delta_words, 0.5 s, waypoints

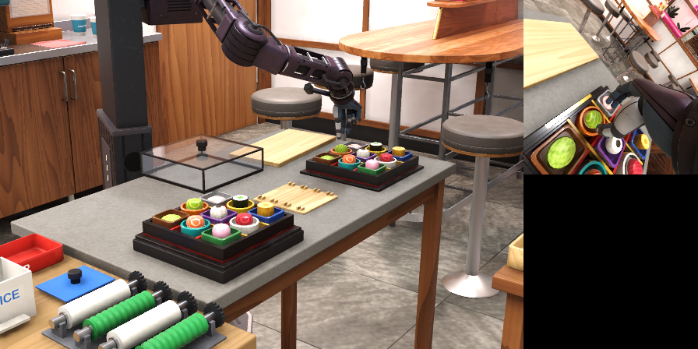R 212 511 1861, 0 100 0, 40 0 92, 38, tips 13 14 105, 19 64 105, 6 65 105, -8 34 55, -18 33 50. Base. Camera 607, 0 32 95, 100 1 0

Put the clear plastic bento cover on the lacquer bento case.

R up 1 tipaway 0 open 1t500500500i500500500m500500500r500500499l500500500 B500504489
